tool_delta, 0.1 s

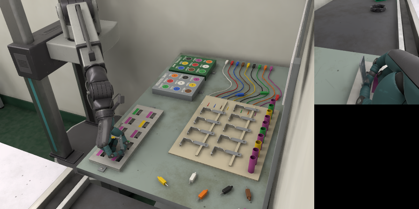R -166 702 720, 57 80 -20, -51 16 -85, 0, tips 19 38 104, 21 54 103, 7 33 70, -8 28 64, -17 30 56. Base. Camera 1517, -4 57 82, 100 7 0

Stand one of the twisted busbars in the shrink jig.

R500500501500500500505t499490501i498511502m499501510r500501507l500500509 B500500500
